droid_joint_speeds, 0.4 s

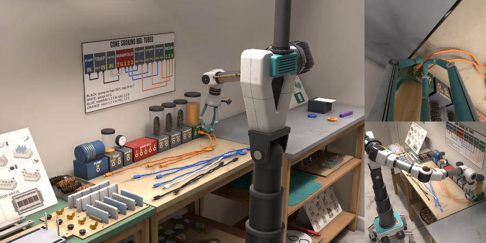R joints 66 47 -73 53 79 -71 -101, 683 -523 889, 14 4 -99, -26 97 0, 2, tips 0 -12 200, 3 5 201, -5 3 197. Torso joints 477. Base. Camera -891 1451 1634, 64 -72 -26, -75 -66 0

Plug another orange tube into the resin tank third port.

[0.03, -0.07, 0.00, -0.12, 0.00, -0.01, -0.05, 1.00, 0.000, 0.000, 0.000, 0.000, 0.000, 0.000, 0.000, 0.000, 0.000, 0.000, 0.000, 0.000, 0.000]
